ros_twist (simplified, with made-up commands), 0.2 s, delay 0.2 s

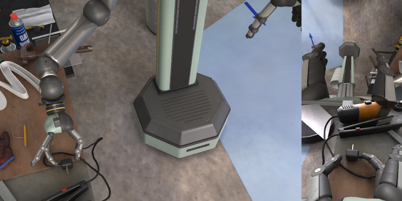R 543 -657 826, 82 -3 -57, 3 -99 10, 49, tips 0 -34 145, 23 100 131, 0 33 147, -23 102 130. L 560 -23 1217, 0 0 -100, 0 -100 0, 126, tips 0 76 145, 23 -74 147, 0 -74 147, -23 -74 147. Camera 1165 -572 1834, -59 19 -78, 31 95 0

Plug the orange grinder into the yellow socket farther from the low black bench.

right_twist: {linear: {x: 0.011, y: 0.002, z: -0.002}, angular: {x: 0.02, y: 0.04, z: -0.06}}
right_gripper: {position: 0.045}
right_thumb: {thumb_x: 0.000, thumb_y: 0.015, thumb_z: 0.000}
right_index: {index_x: 0.000, index_y: -0.009, index_z: 0.009}
right_middle: {middle_x: 0.000, middle_y: -0.016, middle_z: 0.000}
right_ring: {ring_x: 0.000, ring_y: 0.000, ring_z: 0.000}
left_twist: {linear: {x: -0.002, y: 0.001, z: 0.001}, angular: {x: 0.00, y: 0.00, z: 0.00}}
left_gripper: {position: 0.126}
left_thumb: {thumb_x: 0.000, thumb_y: 0.000, thumb_z: 0.000}
left_index: {index_x: 0.000, index_y: 0.000, index_z: 0.000}
left_middle: {middle_x: 0.000, middle_y: 0.000, middle_z: 0.000}
left_ring: {ring_x: 0.000, ring_y: 0.000, ring_z: 0.000}
